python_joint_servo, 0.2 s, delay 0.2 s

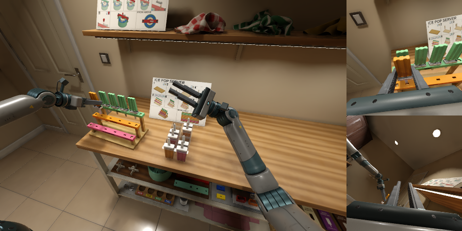R joints 45 6 -33 92 -57 43 -99, 627 147 1253, 0 91 41, 83 -23 50, 26. L joints 36 85 -38 94 -96 31 2, 680 635 1079, 83 -9 -55, -11 -99 0, 46. Torso joints 751. Base. Head 14 37. Camera 140 25 1490, 77 20 -60, 25 -97 0
right.servo_j([0.779, 0.113, -0.575, 1.600, -0.988, 0.752, -1.726])
right.gripper.move(0.026)
left.servo_j([0.623, 1.489, -0.660, 1.645, -1.669, 0.548, 0.032])
left.gripper.move(0.046)
torso.move(0.751)
base.move(0.000, 0.000, 0.000)
head.move(0.250, 0.645)

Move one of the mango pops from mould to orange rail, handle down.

left.servo_j([0.616, 1.486, -0.664, 1.647, -1.679, 0.539, 0.042])
left.gripper.move(0.042)
head.move(0.250, 0.647)
